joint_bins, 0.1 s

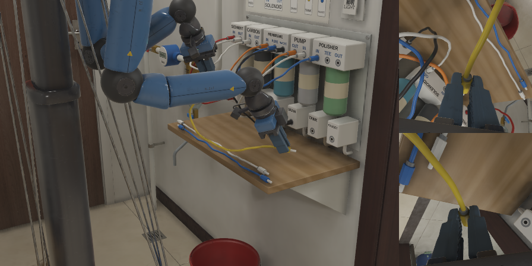R joints 11 -19 111 3 -62 39, 421 -273 92, 50 -5 -87, 68 64 36, 13. L joints -52 -6 128 -22 -107 87, 354 1 241, 42 5 -91, -65 71 -26, 13. Torso joints 805. Base. Camera -399 -1253 590, 46 82 -34, 87 -50 -2

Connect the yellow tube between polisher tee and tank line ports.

132 129 126 142 129 110 0 127 139 124 133 127 118 0 128 128 128 128
